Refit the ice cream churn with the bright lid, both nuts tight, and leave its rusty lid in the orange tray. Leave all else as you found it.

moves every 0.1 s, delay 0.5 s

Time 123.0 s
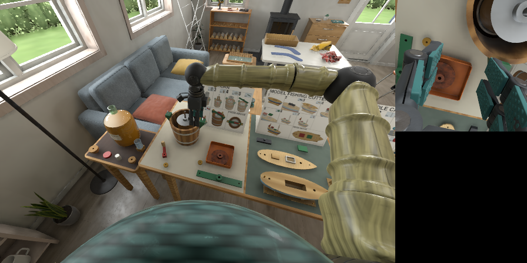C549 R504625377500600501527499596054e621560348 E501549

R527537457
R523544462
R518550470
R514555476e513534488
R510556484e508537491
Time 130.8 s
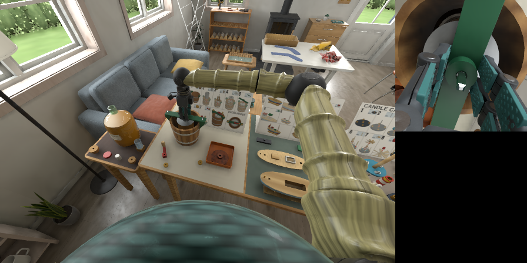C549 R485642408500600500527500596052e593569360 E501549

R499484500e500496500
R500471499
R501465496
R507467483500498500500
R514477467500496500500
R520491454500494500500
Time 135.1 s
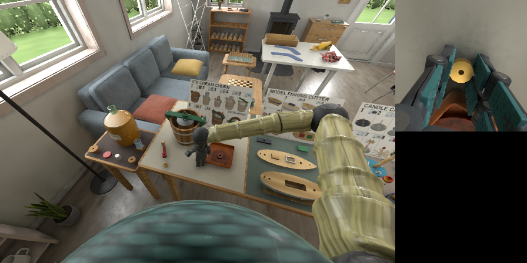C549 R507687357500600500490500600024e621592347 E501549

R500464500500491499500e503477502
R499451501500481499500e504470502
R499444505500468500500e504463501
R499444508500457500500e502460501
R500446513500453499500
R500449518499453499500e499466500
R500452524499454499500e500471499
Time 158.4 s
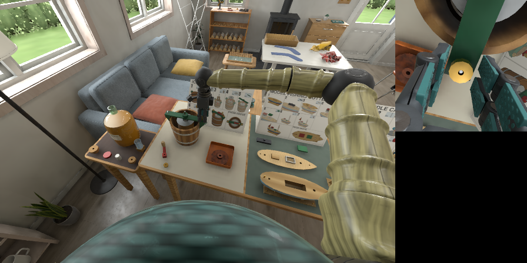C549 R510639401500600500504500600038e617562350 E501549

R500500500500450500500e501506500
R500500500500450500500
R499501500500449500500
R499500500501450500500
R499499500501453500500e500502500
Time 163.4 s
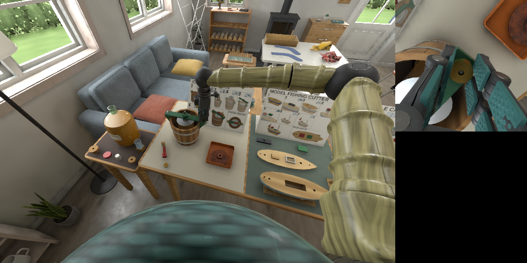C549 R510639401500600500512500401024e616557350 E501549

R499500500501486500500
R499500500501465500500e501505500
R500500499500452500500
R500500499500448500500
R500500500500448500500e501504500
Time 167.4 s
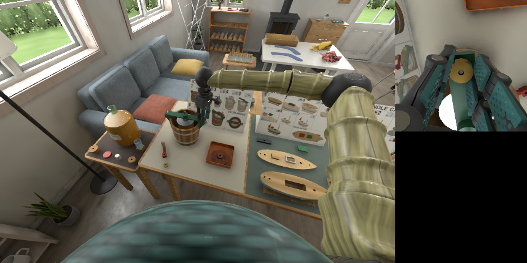C549 R510639401500600500438500421024e618565350 E501549

R499500500500549500500e500499500
R499500500500550500500
R499500500500550500500e500500500
R499500500500550500500
R499500500500550500500
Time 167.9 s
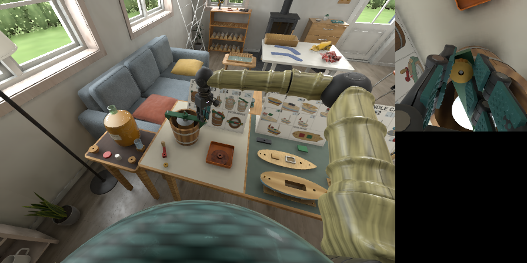C549 R510639401500600500412500453024e618564350 E501549

R499500500500550500500e500499500
R499500500500550501500
R500500500500550501500
R499500500500550500500e500500500
R499500500500551500500
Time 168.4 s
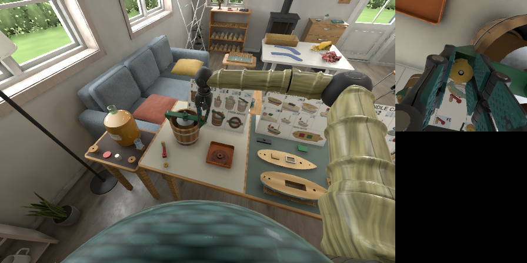C549 R510639401500600500410500543024e617563350 E501549

R499500500500550501500
R499500500500550501500
R499500500500550501500e500500500
R499500500500550500500
R499500500500550500500
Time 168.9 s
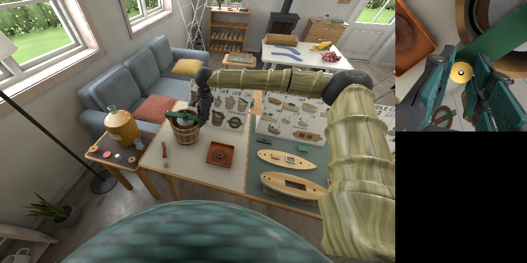C549 R510639401501600500482500598024e617562350 E501549

R499500500500550500500e500500500
R499500500500550500500
R500500500500550500500
R499500500500550500500e502499499
R499500500500551500500
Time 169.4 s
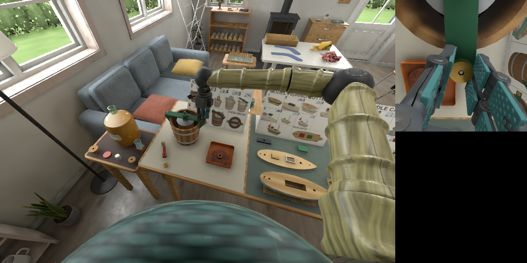C549 R510639401500600500568500573024e616561350 E501549

R499500500500550500500
R499500500500550500500
R499500500500550500500e500500500
R499501500500550500500
R500501500500550500500
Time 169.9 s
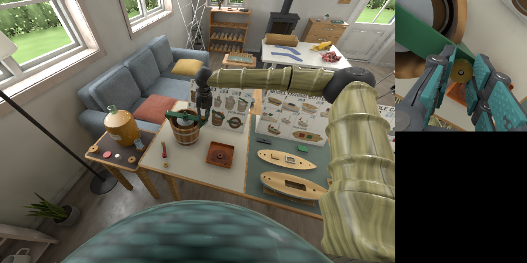C549 R510639401500600500599500488024e616560350 E501549

R499501500500548500500
R499501500500531500500
hold
hold
hold
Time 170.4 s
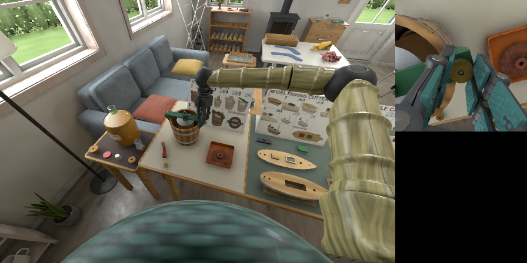C549 R510639401500600500550500413024e616558350 E501549

R499501500500502500521
hold
hold
hold
hold
hold
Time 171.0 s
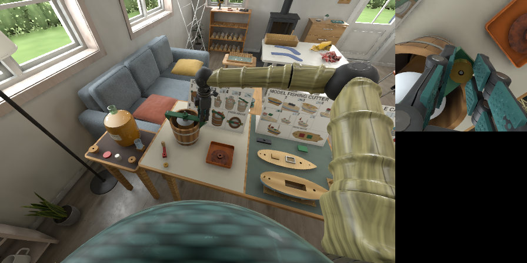C549 R510639401500600500526500403024e616557350 E501549

hold
R500492500e502500499
R498483498500497500500
R490479490500486500500
R479480481500473500500
R473487476500460500500e489497505
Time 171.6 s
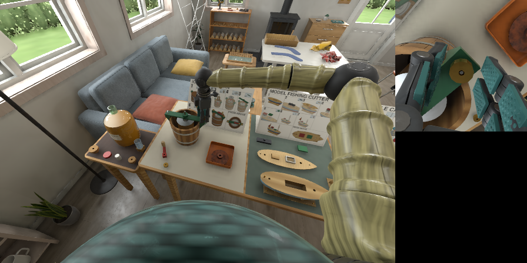C549 R510640401500600500524500403045e616557350 E501549

R472495475500451500500e486502507
R473501475500447500500e483503508
R473501476500447500500e483504508
R472502475500447500500e483506508
R473503476500447500500e482505508
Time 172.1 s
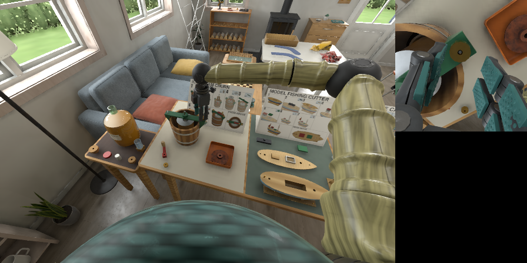C549 R504631396500600500550500414045e613554351 E501549

R473505475500446500500e481505508
R473506476500447500500e480506508
R473508476500447500500e479508508
R474510477500447500500e477510508
R475513477499447500500e477512508
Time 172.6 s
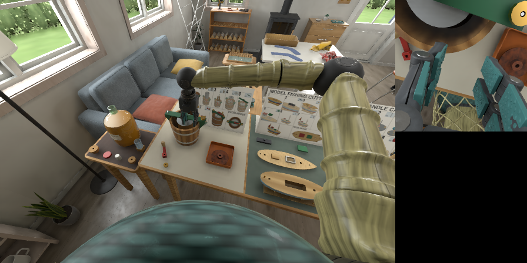C549 R490631382500600500600500495045e604556355 E501549

R475516477499447500500e479510507
R477519479500447501500e479511506
R478521480500447500500e479515506
R480523482500447500500e480514505
R482527484500447500500e481516505
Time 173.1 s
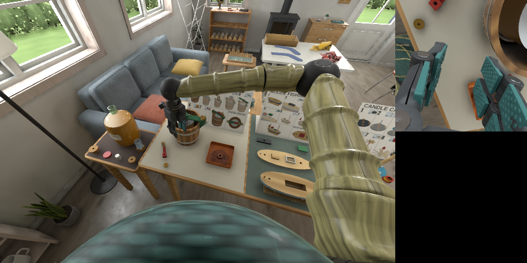C549 R475636369501600500558499581045e592560360 E501549

R485530486500446500500e482516504
R487531489500446501500e484515503
R489535490500447500500
R492533493500448500500
R494534494500449500500e490517501
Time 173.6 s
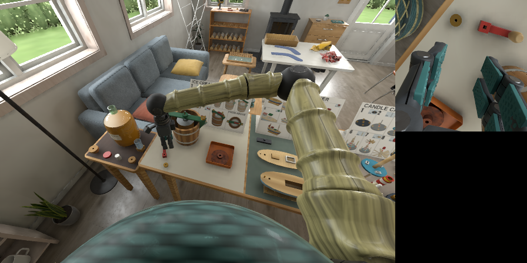C549 R464646359500600500463500593045e580566363 E501549

R497534496500454501500
R498529498500470501500
R499520499500485500500
R500511499
R500503500
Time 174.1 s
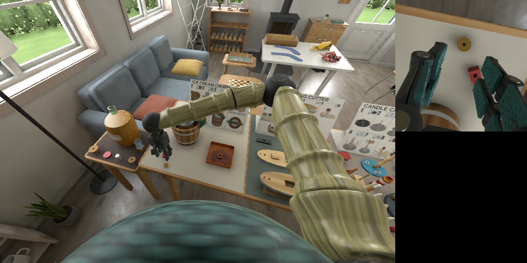C549 R458665353501600500402501519045e572576364 E501549

hold
hold
R499506500
R499514501
R500519501
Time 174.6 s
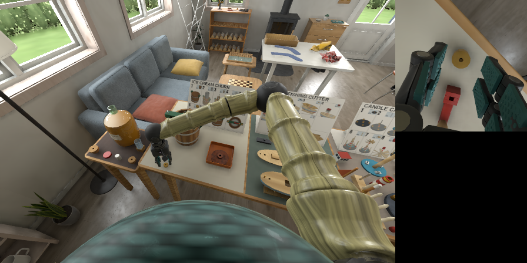C549 R457676353500600500402500480045e570580364 E501549

R501519500e499513499
R500516499e500512499
R500512499e499509499
R499506500
hold
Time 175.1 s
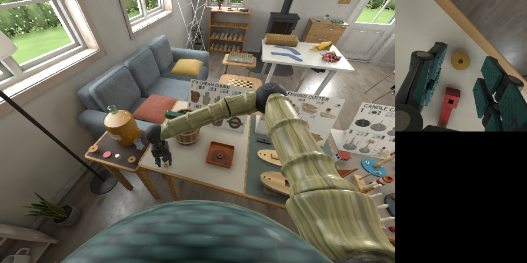C549 R457680353500600500402500481045e569583364 E501549

R500500500
hold
R500500500500500500460
R500500500500500500460
R500500500500500500460
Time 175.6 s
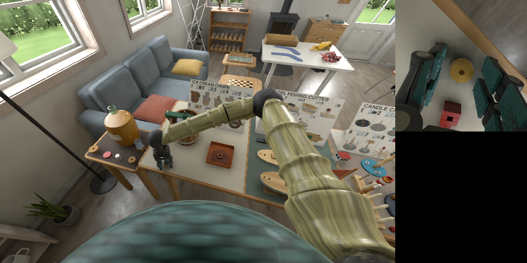C549 R457687353500600500402500481045e569587363 E501549

R500500499500500500469
hold
hold
hold
hold
R500491500
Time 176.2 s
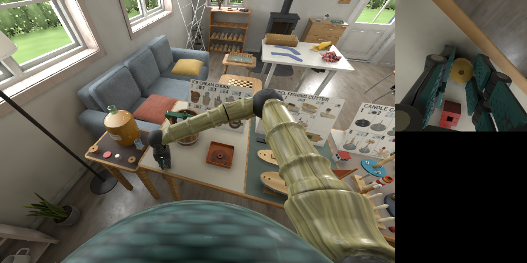C549 R457687353500600500402500481024e569587363 E501549

R500479500500499500500
R500463501500497500500
R499450503500495500500e506472501
R499442508500490500500e507467501
R499439514500486500500
R499441521500484499500
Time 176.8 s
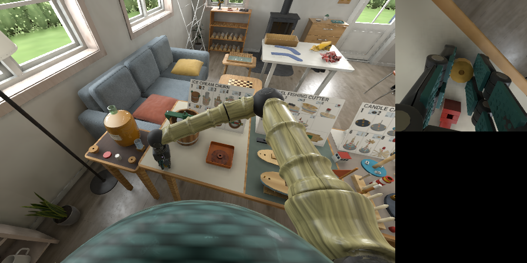C549 R457683353500600500402500480024e569584363 E501549

R498442531500483499500e505468498
R497451540499483500500e504478498
R497459549500484500500e499485499
R497468556500484500500
R496475560501484500500
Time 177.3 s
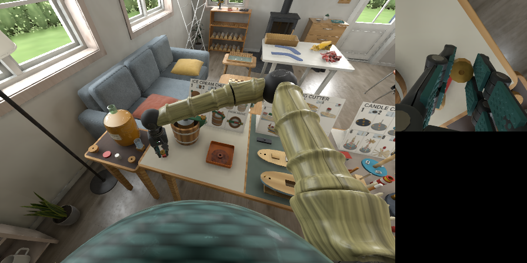C549 R457652359500600501408500461024e573565364 E501549

R495484562501484500500
R496490563501484500500
R498497562501485500500
R500502557502486500500
R502508539502491500500
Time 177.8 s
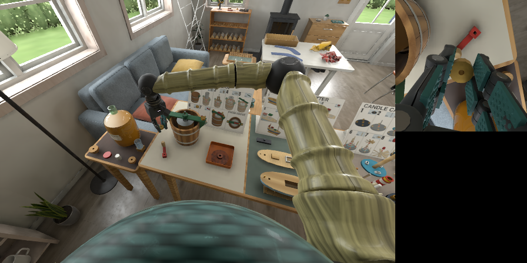C549 R455632386500600499424499435024e572558363 E501549

R503511521502496500500
R502508508
R501503502
hold
hold
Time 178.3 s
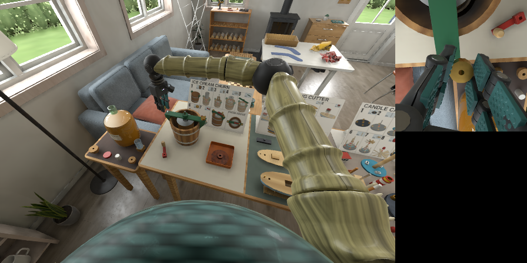C549 R454631415500600498443499418024e562561364 E501549

R506501496
R511502492
R509505494
R503507498
R499509500
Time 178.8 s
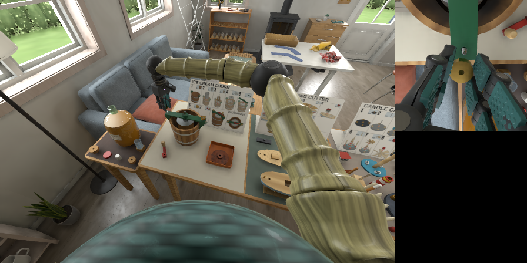C549 R455633417500600500444500417024e562562364 E501549

R499508500
R501508500
R500507500
R499504500
hold
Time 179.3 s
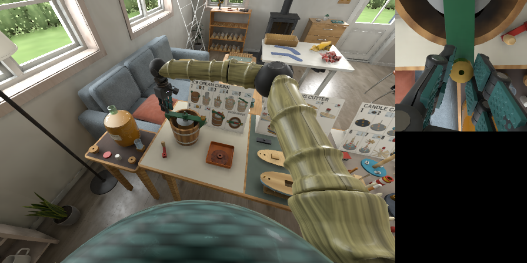C549 R458636415500600500444500417024e566563364 E501549

R500502500
hold
R500502500500504500500
R500502500500521500500e501504500
R500502500500540500500
R500502500500549500500
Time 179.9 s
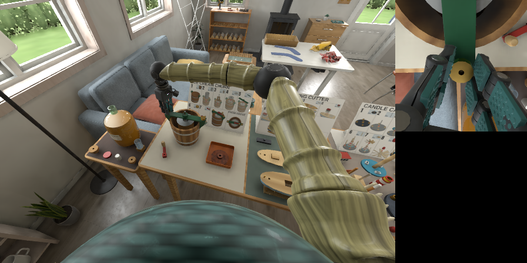C549 R458639415500600500444500417024e565565364 E501549

R500502500500551500500
R499502500500552500500
R499502499500552500500
R499501499500551500500
R499501499500551500500
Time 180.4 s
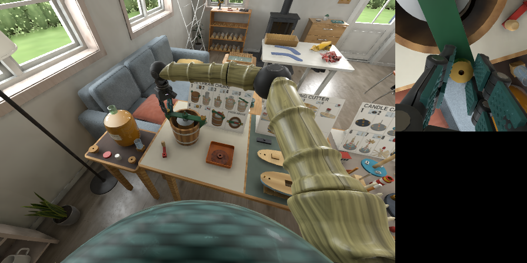C549 R458638415500600500412500453024e565564364 E501549

R499501499500551500500
R499502499500551500500e493477498
R499502499500552500500e485456495
R499502500500552500500e487461494
R499502500500553500500
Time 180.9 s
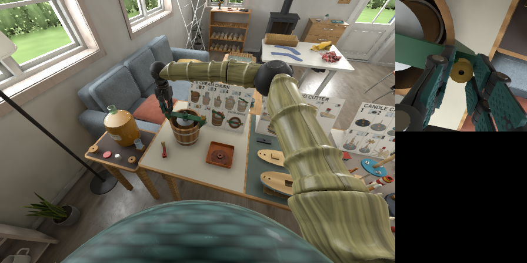C549 R458638415500600500411500545024e565561364 E501549

R499502500500554500500
R499501500500553500500
R499501500500553500500
R499501500500553500500
R499501500500553500500
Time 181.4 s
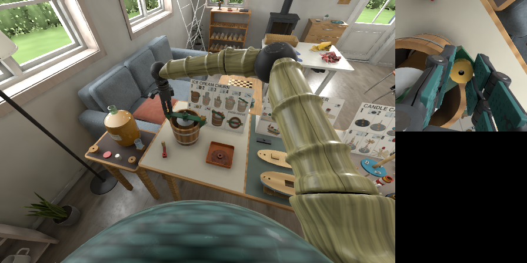C549 R458638416500600500487500599024e560546362 E501549

R499501500500553500500e489484496
R499502500500553500500
R499502500500553500500
R499502501500554500500
R500502501500553500500
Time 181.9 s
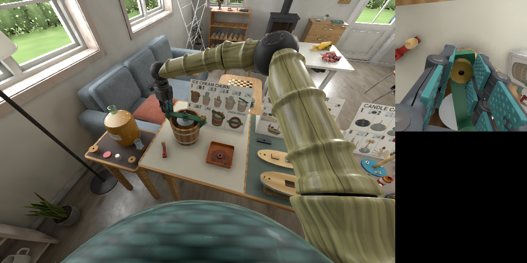C549 R458638415500600500576500565024e557540361 E501549

R500502501500553500500
R500502500500555500500e484481492
R500502500500556500500
R500502500500555500500
R500502500500545500500
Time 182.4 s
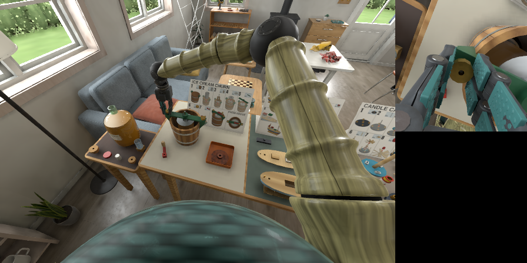C549 R458639415500600500596500471024e551531358 E501549

R500501500500524499500
hold
hold
R500502500500499500514
hold
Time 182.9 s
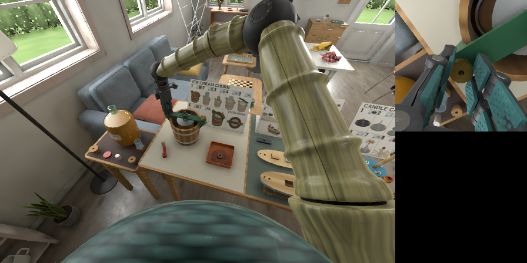C549 R458638415500600500530500405024e543522354 E501549

hold
hold
R500499500500497500500
R500499500500479500500
R500500500500458500500
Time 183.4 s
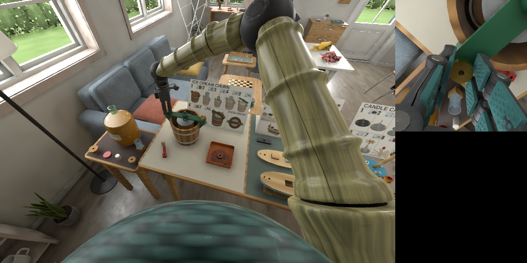C549 R458639415500600500524500403038e542522353 E501549

R500500500500447500500
R500499500500445500500
R500500500500445500500
R500500499500445500500e512515506
R500500500500446500500
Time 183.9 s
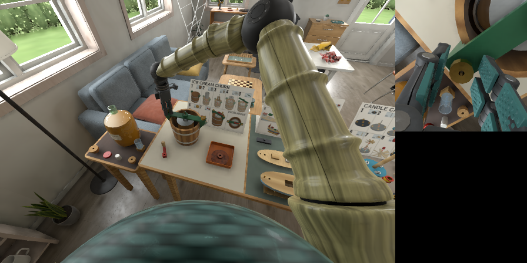C549 R458639415500600500544500410038e544523354 E501549

R500500500500447500500
R500500499500447500500
R500500500500448500500
R500500500500448500500
R499500500500447500500
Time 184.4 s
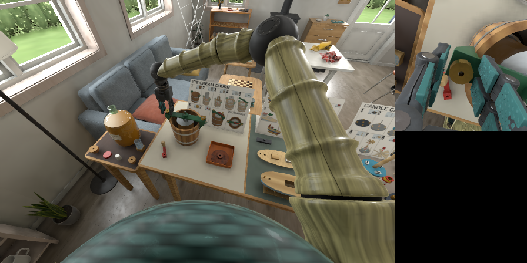C549 R458639415500600500600500502038e553534359 E501549

R499500500500448500500
R500500500500448500500
R500500499500448500500
R499499499500447500500
R500500500500447500500
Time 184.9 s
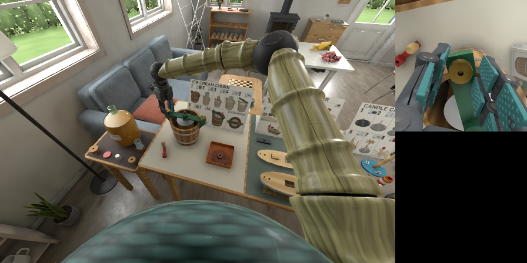C549 R458639415500600500562500579038e557541361 E501549

R500500500500448500500
R500500500500448500500
R500500500500448500500
R500500500500448500500
R500499500500447500500e503513502
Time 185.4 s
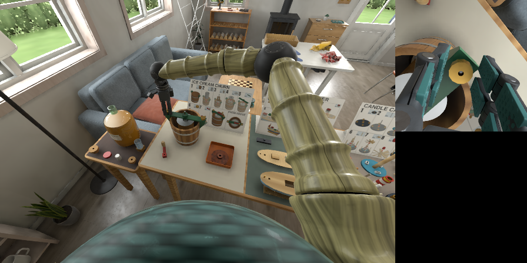C549 R458639415500600500459500591038e561549363 E501549

R500500499500447499500
R499501499500447500500
R499500500500451500500
R500500500500470500500
R500500500500489500500
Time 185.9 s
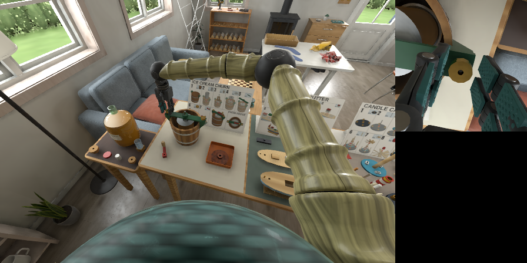C549 R458639415500600500401500516038e563555363 E501549

hold
hold
R500500499500501500462
hold
hold
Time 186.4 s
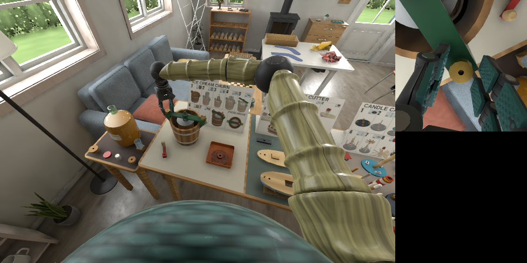C549 R458639415500600500413500451038e564558364 E501549

hold
R499499500500503500500
R499500500500521500500e496489499
R499500500500540500500
R499500500500549500500
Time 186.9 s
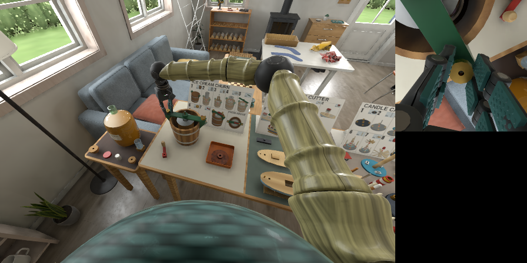C549 R458639415500600500412500452024e564558364 E501549

R500500500500551500500
R500500500500551500500
R500500500500551500500
R499500500500551500500
R499500500500552500500
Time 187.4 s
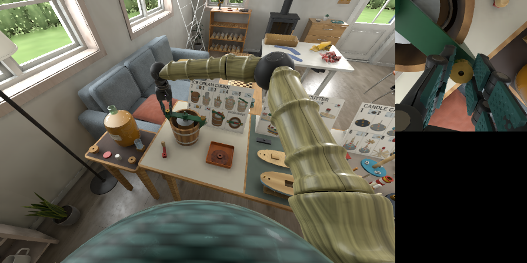C549 R458639415500600500400500499024e563554363 E501549

R499500500500553500500
R499500500500553500500
R500500500500553500500
R500500500500553500500
R500500500500553500500
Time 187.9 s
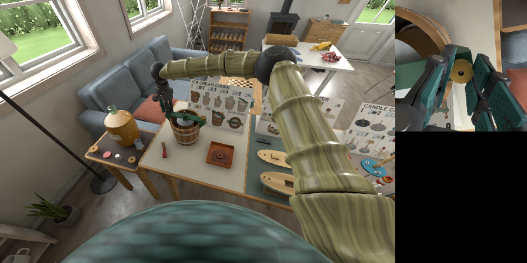C549 R458639415500600500442500582024e561549363 E501549

R499500500500554500500e491484496
R499500500500553500500
R499500500500553500500
R500500500500553500500
R500500500500553500500
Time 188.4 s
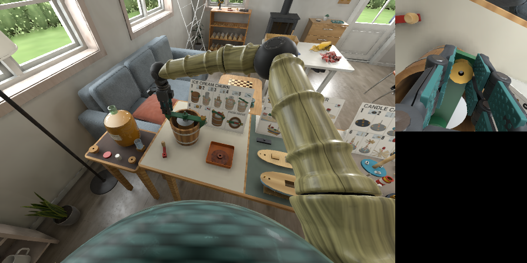C549 R458639415500600500537500593024e559543361 E501549

R500500500500553500500
R500500500500553500500
R500500500500553500500
R500500500500554500500e485482493
R500500500500555500500
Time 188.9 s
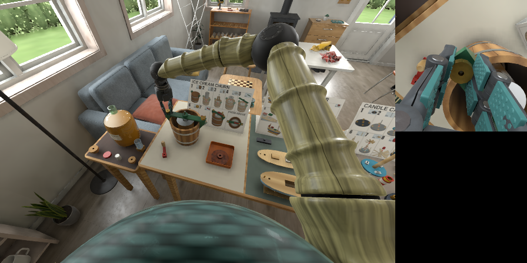C549 R458639415500600500598500519024e554535359 E501549

R500500500500556500500
R500500500500555500500
R500500500500539500500
R500500500500517499500
hold
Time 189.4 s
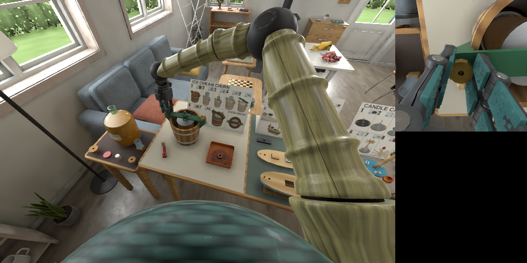C549 R458639415500600500568500427024e547526356 E501549

R500500500500500500500
R500500500500500500514
hold
hold
hold
